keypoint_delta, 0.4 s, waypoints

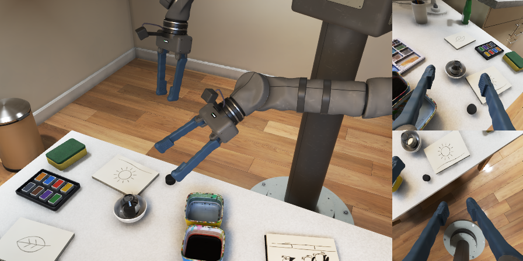R -82 496 831, -15 96 -25, -65 10 75, 37. L -62 534 598, -79 50 -37, -42 0 91, 90. Camera 671, 0 60 80, 100 1 0

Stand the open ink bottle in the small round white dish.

done
